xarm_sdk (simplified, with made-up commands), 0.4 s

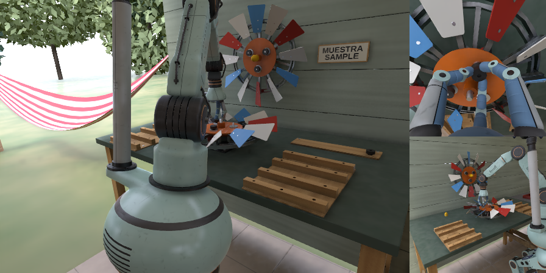R 401 245 108, 0 1 -100, 78 -63 0, 21, tips 0 -17 145, 21 0 145, -8 17 144. Base. Camera -472 -474 390, 70 64 -31, 66 -75 -6
arm.set_servo_cartesian([401.0, 245.2, 108.1, -179.8, -0.3, 51.3])
arm.set_gripper_position(127)
arm.move_thumb(0.0, -16.6, 144.9)
arm.move_index(20.7, 0.4, 144.8)
arm.move_middle(-8.1, 16.6, 144.3)
base.move(0.0, 0.0, 0.0)

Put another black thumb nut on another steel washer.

arm.set_servo_cartesian([403.8, 246.0, 108.4, -179.4, 0.1, -3.8])
arm.set_gripper_position(124)
arm.move_thumb(2.0, 8.6, 129.8)
arm.move_index(-25.7, -3.4, 111.1)
arm.move_middle(15.8, -14.0, 117.6)
base.move(0.1, 0.1, 0.0)
